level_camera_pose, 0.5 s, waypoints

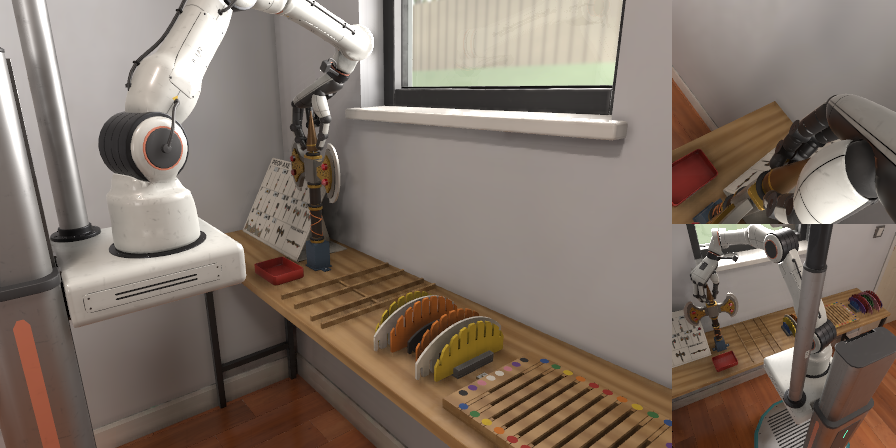R -74 180 1393, 0 100 0, -83 0 55, 25, tips 21 43 176, 34 89 178, 9 89 178, -14 57 92, -30 56 83. Base. Camera 555, -1 29 96, 100 4 0
R482545598500600500417500555025t500500500i500500500m500500500r500500500l500500500 B500500500

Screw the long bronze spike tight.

R481545598500600500480501598010t503530489i497485495m499484493r500501492l500502493
